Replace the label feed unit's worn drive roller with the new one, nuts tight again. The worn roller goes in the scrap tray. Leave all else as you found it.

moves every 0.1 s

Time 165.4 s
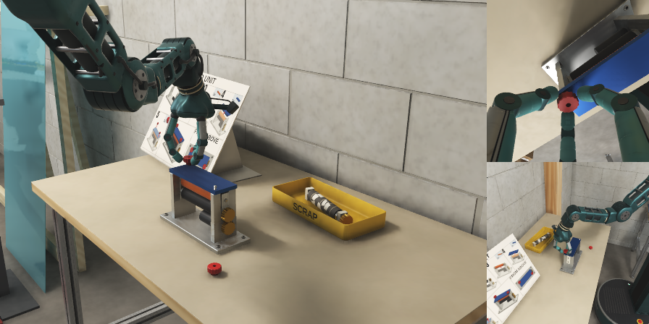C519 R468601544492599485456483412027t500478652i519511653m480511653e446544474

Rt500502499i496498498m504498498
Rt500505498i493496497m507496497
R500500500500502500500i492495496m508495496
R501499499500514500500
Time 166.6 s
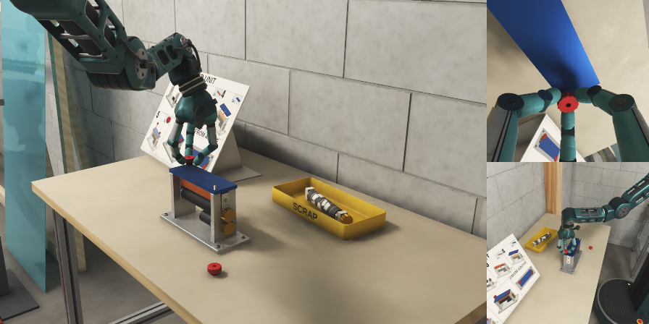C519 R468601544483598507408482534022t500481652i516509652m483510652e445537482

R499499500500560500500
R499499500500560500500i490494495
R499499500500560501500
R500499500500560501500
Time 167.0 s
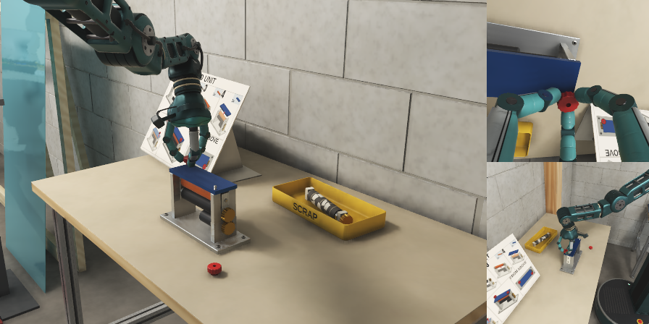C519 R467601544495598517467482593022t500481651i516509652m483510652e448528488

R500499501500560501500
R500499501500561501500
R500499501501561501500
R500499501501561501500
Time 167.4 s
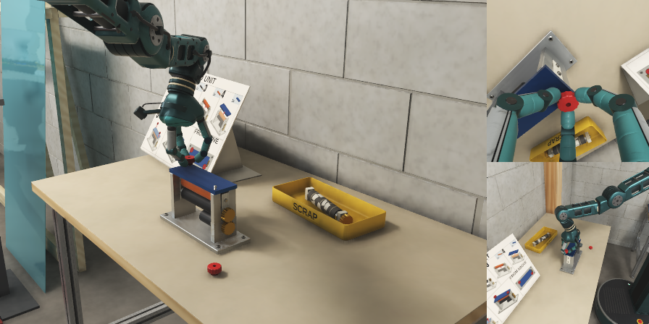C519 R467601544512598513560482578022t500481652i516509652m483510652e451523489

R500499501501560501500
R500499501501560501500
R501499501501560501500
R501499501501561501500
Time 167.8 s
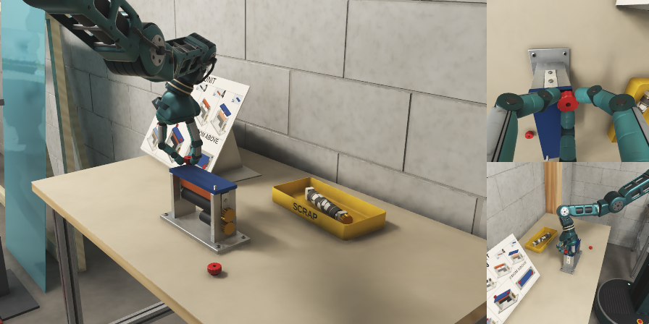C519 R467601544518598499598482505022t500481652i516509652m483510652e452531484

R501499501502561500500
R501499500502561500500
R501499500502561500500
R501499500501561500500
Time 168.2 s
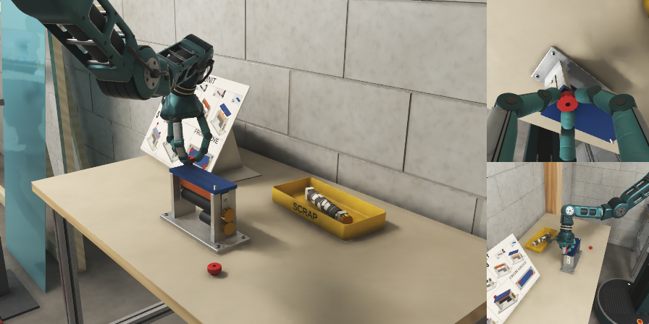C519 R467601544511598486565482426022t500480652i516509652m483510652e451540477

R501499500501561500500i491494496m508494496
R501499500501561499500
R501499500501556499500
R501499500502535499500
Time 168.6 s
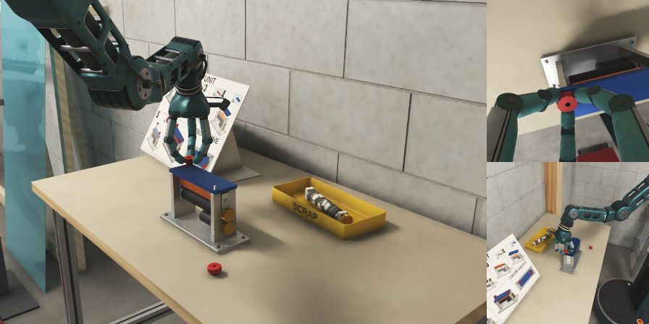C519 R468601544497598482491482402022t500480652i516509652m483510652e447544474

R500499500502514499500i492494495m509494495
Rt500506498i494495497m508494496
Ri494495497m507494496
Rt500503499i496497498m504496498
R500498500t500501499i499499499m502499499
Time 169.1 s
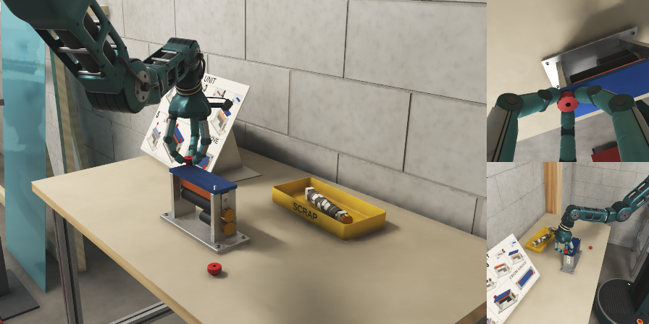C519 R468601544497599483485483403023t500480652i516510652m483510652e447545474

R500498500500497500500t500499500i500500499m499500500
R499498500500486500500t500499500i501500500
R499499499499473500500t500498500i501501500m499501500
R499499499499458500500t500498500i502501500m498501500
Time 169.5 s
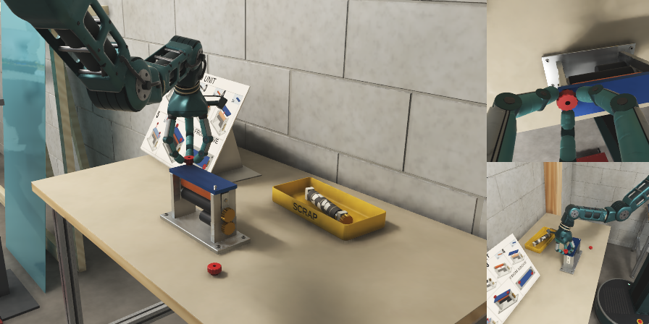C519 R467600544502598482513482402027t500478652i518511652m481511652e447544474

R499499499500446500500t500497500i502501500m497502500
R499499500500441501500
R500499500500440501500i502501500
R500499499500440501500i502501500m499501500
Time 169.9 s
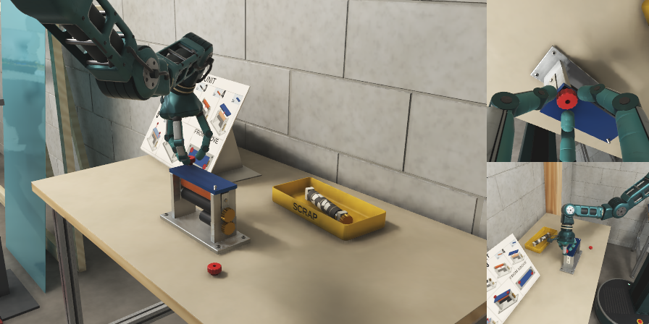C519 R467600544515598490582482446032t500475652i520512652m479512652e450540477

R500499499500440500500i502501500
R500499499500440500500t500499500
R500500499500440500500
R500500499500440501500
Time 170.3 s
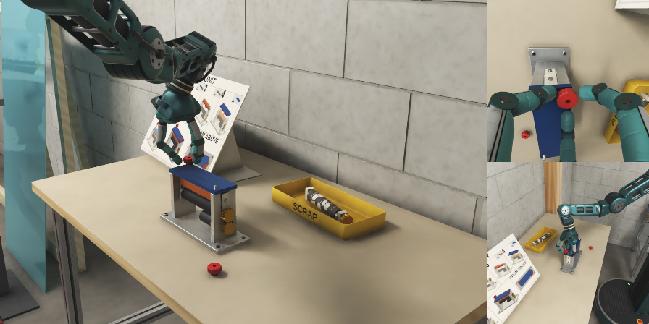C519 R468600544517598506594482529034t500474652i522513652m478513652e452532483

R500499500499440501500
R501499500499441500500
R501499499500440500500
R500500499500440500500
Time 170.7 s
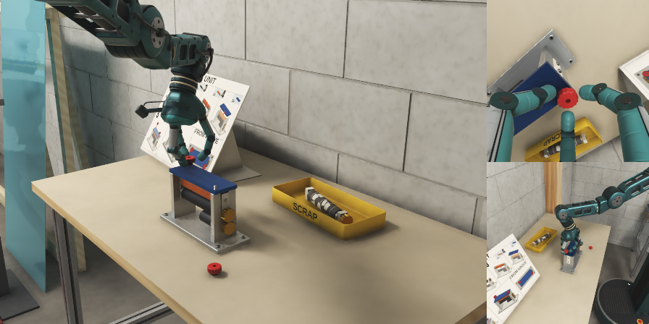C519 R468600543507598516537482591034t500474652i522513652m478513652e452524489

R500500500500440500500
R500499501500440500500
R501500500500440499500
R501500500500440499500
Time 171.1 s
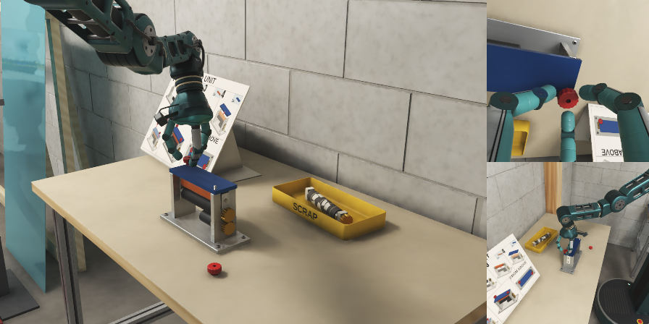C519 R468600544493598517464482591034t500474652i522513652m478513652e448528488

R500500500500440499500
R500500501500440500500
R500501501500440500500
R500501501500440499500
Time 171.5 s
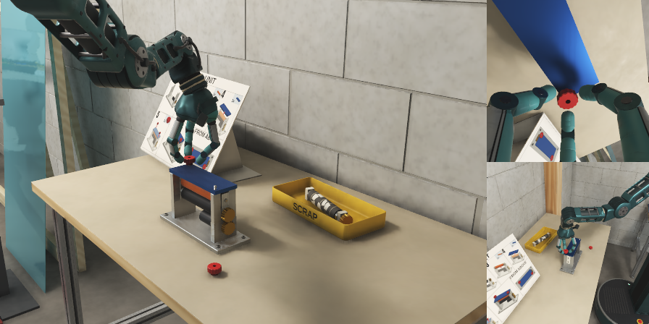C519 R468600544482598503404482519034t500474652i522513652m478513652e445536482

R500501500500440499500
R499501501501440500500
R500501501501440500500
R500501500500440500500
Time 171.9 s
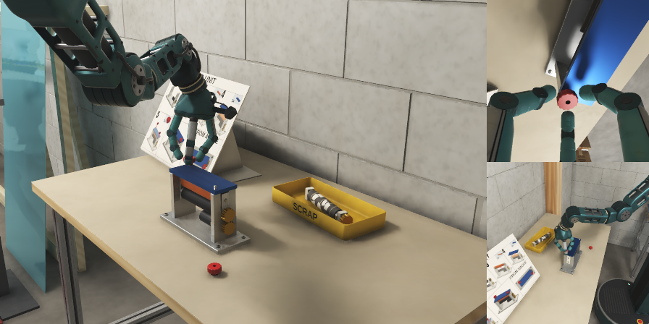C519 R468600544486598489424482438034t500474652i522513652m478513652e445543476

R500501500500445500500
R500501501501464500500
hold
hold
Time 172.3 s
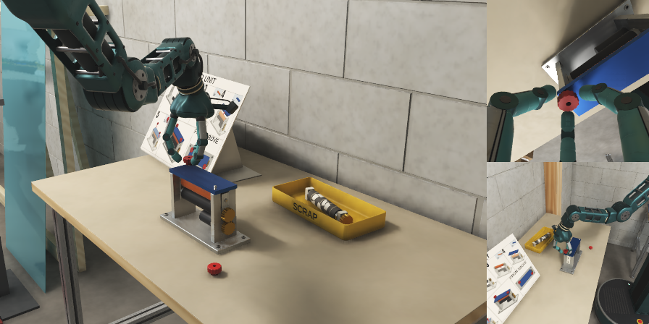C519 R468601544492599485456483412034t500474652i522513652m478513652e446544474

hold
hold
R500500499500500500500
R500499499
hold
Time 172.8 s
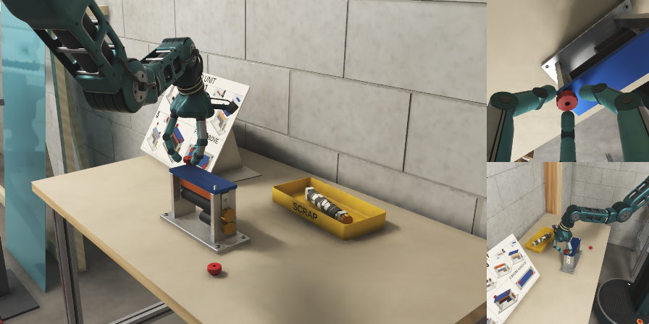C519 R468600544492599485456483412034t500474652i522513652m478513652e446545474

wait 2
Rt500504500i496498500m504497500
hold
Rt500504500i496498500m504497500
Rt500504500i496498500m503498500
